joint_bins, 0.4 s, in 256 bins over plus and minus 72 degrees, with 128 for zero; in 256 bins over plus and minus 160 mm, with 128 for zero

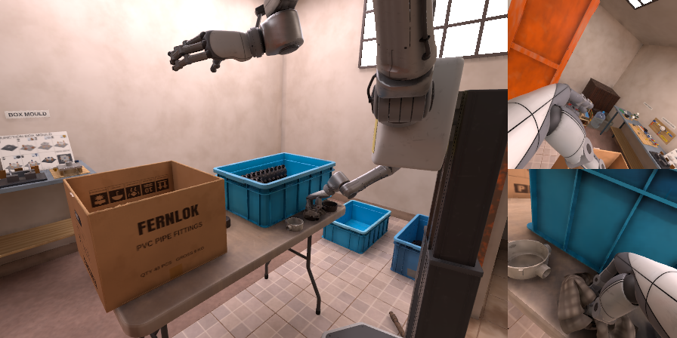R joints -11 49 -43 106 -7 -34 78, 409 -305 22, 4 25 -97, 99 -12 1, 0, tips 16 38 135, 28 52 135, 7 52 135, -11 47 60. L joints -3 127 28 133 -125 76 -11, 533 380 707, 92 -14 -37, -19 -98 -8, 104, tips 9 10 133, 25 -112 135, 7 -113 135, -11 -113 131. Torso joints 865. Base. Camera 60 908 612, 48 -84 -26, -87 -50 -1

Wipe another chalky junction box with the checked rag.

122 128 131 132 125 128 128 0 128 128 129 128 128 128 128 128 128 128 128 128 129 127 128 129 128 129 127 255 128 128 128 128 128 128 128 128 128 128 128 128 128 128 128 128
